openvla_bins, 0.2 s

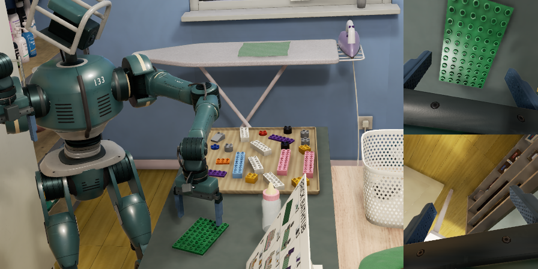R -493 24 1588, 7 92 39, 73 -32 61, 110. L -6 228 1693, 8 91 40, -88 -13 46, 110. Base. Camera 945, -7 -91 -40

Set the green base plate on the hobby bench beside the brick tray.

128 128 128 128 128 128 255 129 146 132 128 130 128 255 128 128 128
